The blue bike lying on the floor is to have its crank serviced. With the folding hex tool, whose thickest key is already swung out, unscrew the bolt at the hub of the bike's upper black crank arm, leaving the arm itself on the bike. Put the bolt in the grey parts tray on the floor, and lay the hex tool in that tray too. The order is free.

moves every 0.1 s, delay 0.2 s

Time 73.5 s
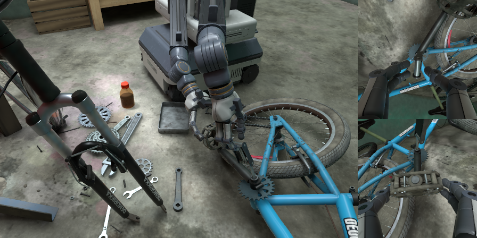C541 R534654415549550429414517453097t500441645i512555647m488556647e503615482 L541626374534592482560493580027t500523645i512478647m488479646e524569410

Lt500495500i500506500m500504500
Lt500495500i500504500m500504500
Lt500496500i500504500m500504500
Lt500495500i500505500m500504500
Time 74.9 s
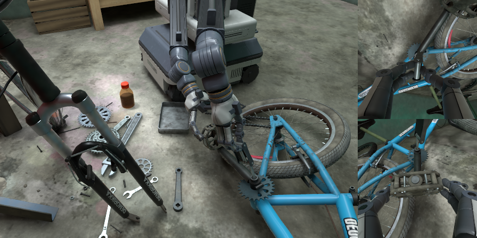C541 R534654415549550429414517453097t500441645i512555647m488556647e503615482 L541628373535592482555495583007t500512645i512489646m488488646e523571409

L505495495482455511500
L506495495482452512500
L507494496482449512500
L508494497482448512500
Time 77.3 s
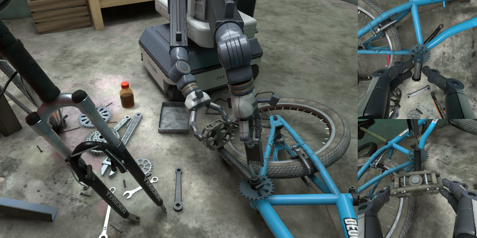C541 R534654415549550429414517453097t500441645i512555647m488556647e503615482 L551624374529594481457495410022t500520646i512482647m488481646e535567411

L499496501t500504500i500495500m500496500
L498490503t500504500m500496500
L497485504501504499500
L497485504505516497500
L497488503509530494500t500501500
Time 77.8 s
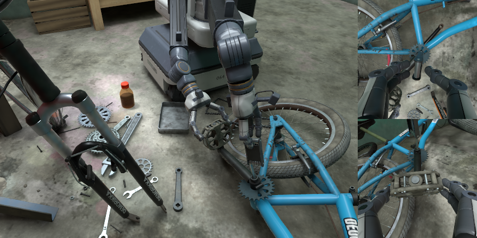C541 R534654415549550429414517453097t500441645i512555647m488556647e503615482 L551623374529594481457495410031t500524646i512477647m488477647e535566411

L498492502513543492500
L499496501516551490500
L500498500517554489500
L500499500517555489500
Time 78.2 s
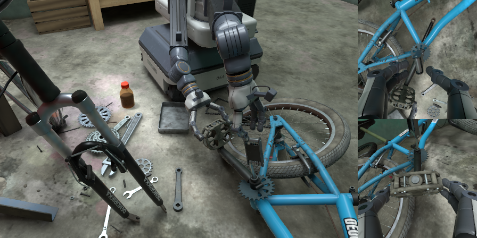C541 R534654415549550429414517453097t500441645i512555647m488556647e503615482 L550619376529594481427509432034t500526646i512475647m488475647e534562412

L500499500517556489500
L501499500517556489500
L501498500517556489500
L500498500517555489500
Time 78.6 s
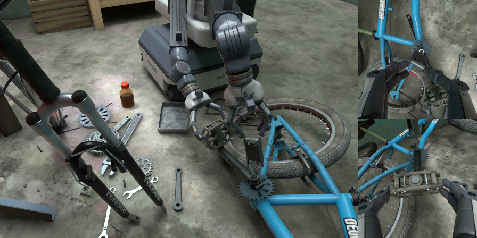C541 R534654415549550429414517453097t500441645i512555647m488556647e503615482 L550619375529594481405530507034t500526646i512475647m488475647e534562412

L500498500517555489500
L500498500517555489500
L500498500517554489500
L500498500516551490500
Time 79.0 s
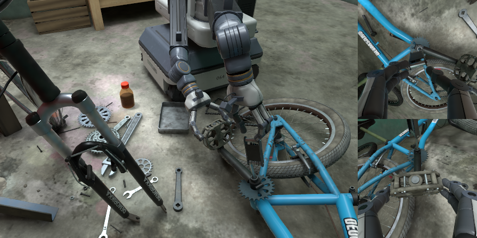C541 R534654415549550429414517453097t500441645i512555647m488556647e503615482 L550619375529594481445532577034t500526646i512475647m488475647e534562412

L499499500515547490500
L500499501513543491500t500498500i500501500m500501500
L500499501511537493500t500495499i500504499m500504499
L500498500509528495500t500498500i500501500m500501500
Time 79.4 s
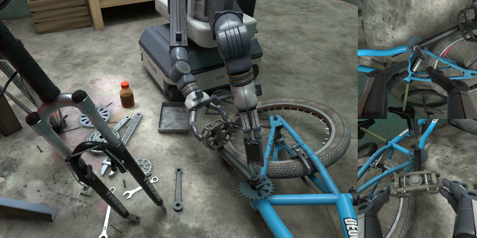C541 R534654415549550429414517453097t500441645i512555647m488556647e503615482 L550619375529594481516515598034t500526646i512475647m488475647e534562412

L500498500505515497500i500501500m500501500
L500498500
hold
L500498500500500500500
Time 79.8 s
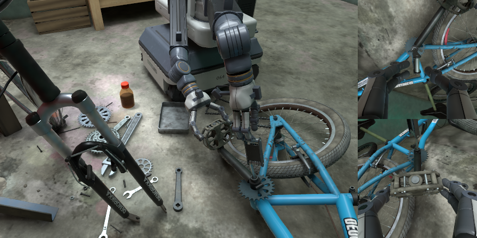C541 R534654415549550429414517453097t500441645i512555647m488556647e503615482 L550619375528594481554501584029t500523645i512477646m488477646e534562412

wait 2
L500503500499498500500t500499500i500501500
L500507499499496499500t500495498i500503499m500503499
L501509498499496499500t500498500i500501500m500501500
Ri500468497 L502509498499496500500t500501500
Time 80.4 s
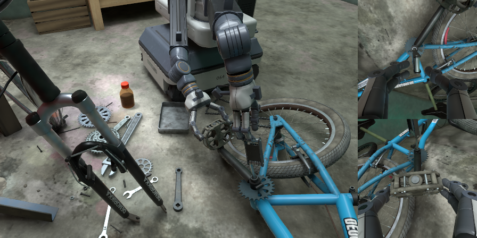C541 R534654415549550429414517453097t500441645i512555647m488556647e503615482 L550619375529594481554501584030t500524645i512477647m488477646e534563412

L502508498499497500500
L502506499499498500500t500497500i500503500m500503500
Li500505500m500504500
L501500500m500504500
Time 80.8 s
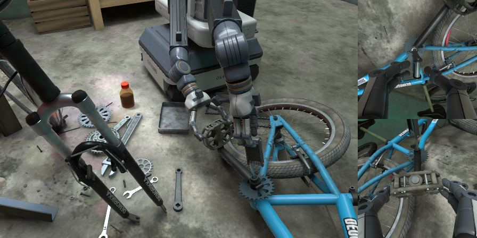C541 R534654415549550429414517453097t500441645i512555647m488556647e503615482 L550623374530594482549501587028t500523645i512478646m488478646e534567411

Lt500496500i500505500m500504500
Lt500496500i500505500m500504500
Li500505500m500504500
Lt500496500i500505500m500504500
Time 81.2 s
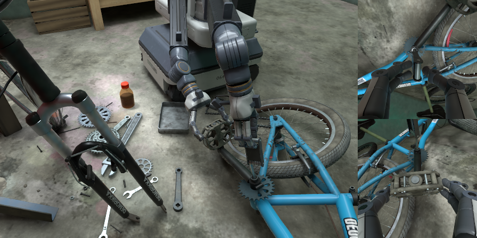C541 R534654415549550429414518453097t500441645i512555647m488556647e503615482 L551625374530593482548502588019t500518645i512483646m488482646e534568410

Lt500496500i500505500m500504500
Li500505500m500504500
Lt500501500i500505500m500504500
Li500500499m500505500
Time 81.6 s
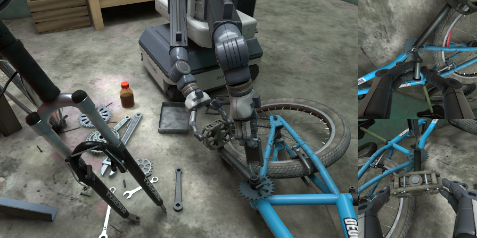C541 R534654415549550429414518453097t500441645i512555647m488556647e503615482 L551625374530593482548502588011t500514645i512488647m488486646e534568411

Li500500499m500505500
Lm500505500
Lt500497499i500502500m500502499
Lt500491497i500506498m500505497
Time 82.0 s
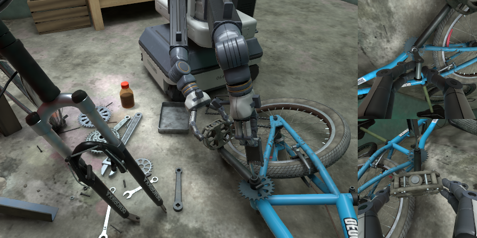C541 R534654415549550429414518453097t500441645i512555647m488556647e503615482 L551624374530593482548502588010t500517646i512489646m488490647e534568411

Lt500487495i500510497m500508496
L500499501499497500500t500486494i500510496m500509496
L500499503495484503500t500489496i500508497m500508497
L499500505490470506500t500491497i500506498m500507498
L498500506487461508500
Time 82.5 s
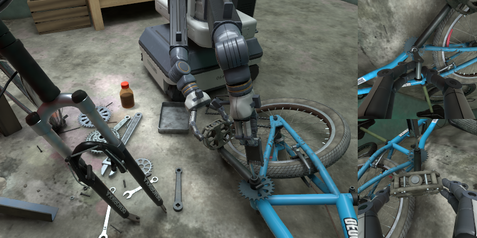C541 R534654415549550429414518453097t500441645i512555647m488556647e503615482 L551624374531593482547502588007t500515645i512491646m488491646e534568411

L497500506486457509500t500490496i500507497m500508497
L497501505485454510500t500488495i500509496m500509496
L496501505484452510500t500487495m500510496
L494501504483450510500t500487494
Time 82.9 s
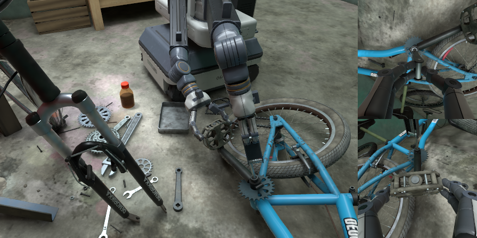C541 R534654415549550429414518453097t500441645i512555647m488556647e503615482 L550625376530594482498520598008t500515646i512490646m488491647e533568413

L494501502483449511500
L493500501483448511500
L493500499484448511500
L493500498484448511500
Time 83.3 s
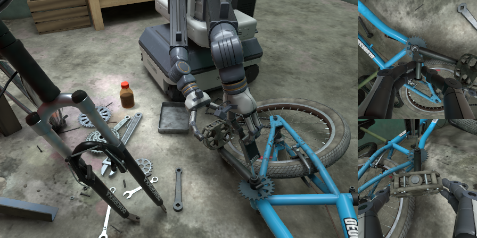C541 R534654415549550429414518453097t500441645i512555647m488556647e503615482 L548626377529594481434534567007t500515645i512491646m488491647e532569414

L493500496483448511500
L494499495483449510500
L495499494484450510500
L497498494485452510500
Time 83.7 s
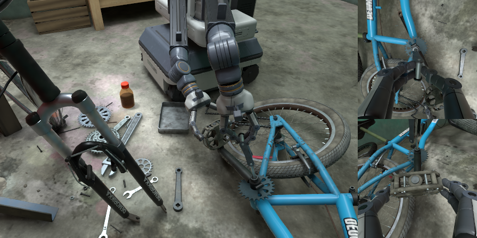C541 R534654415549550429414518453097t500441645i512555647m488556647e503615482 L545627377529594481404528496007t500514645i512491646m488491647e530569413

L498498494486454509500
L499497494486457509500
L500497495488462508500t500491496i500507497m500507497
L501498497492476505500t500497499i500502499m500503499
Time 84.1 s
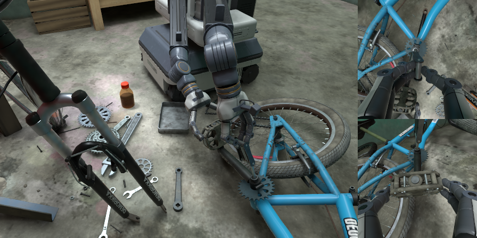C541 R534654415549550429414518453097t500441645i512555647m488556647e503615482 L544627374529594482428509432007t500515645i512491646m488491647e529569411

L500498499t500501500i500499500m500499500
Lt500502500i500498500m500498500
Lt500503500i500497500m500496500
Lt500504500i500496500m500496500
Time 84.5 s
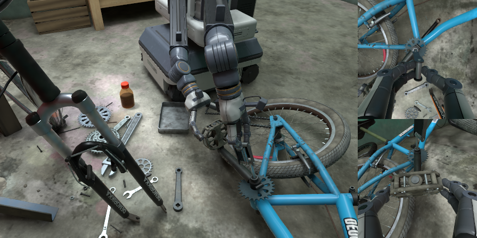C541 R534654415549550429414518453097t500441645i512555647m488556647e503615482 L544626373528594481457495410009t500516646i512490646m488490647e529569409

Lt500507500i500491500m500490500
Lt500504500
hold
Li500497500
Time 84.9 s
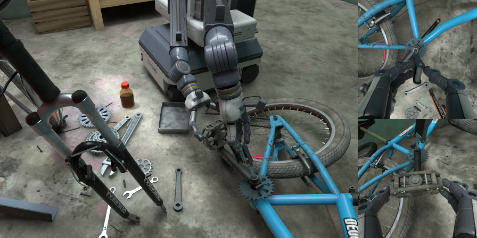C541 R534654415549550429414518453097t500441645i512555647m488556647e503615482 L544626373528594481456495410021t500522646i512484646m488483647e529569409

L500497500t500503500i500495500m500496500
L497492501500500499500t500511500i500487500m500488500
L494487501501502498500t500519500i500480500m500481500
L492485501504511496500m500483500
